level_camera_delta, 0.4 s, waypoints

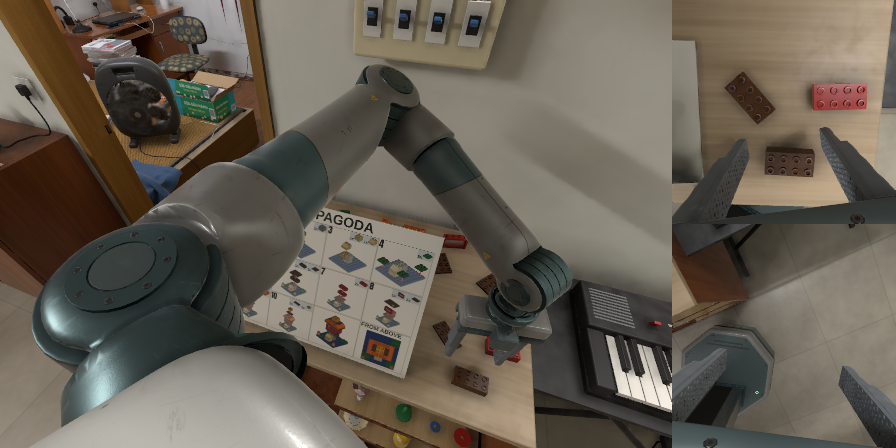R 477 373 -85, 0 100 0, 61 0 -79, 128. L 266 623 268, 0 100 4, 98 0 -19, 81. Base. Head 52 45. Camera 1477, 0 71 71, 100 0 0

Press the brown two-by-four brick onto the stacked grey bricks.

L496510462495523501500 B500500500 E500500
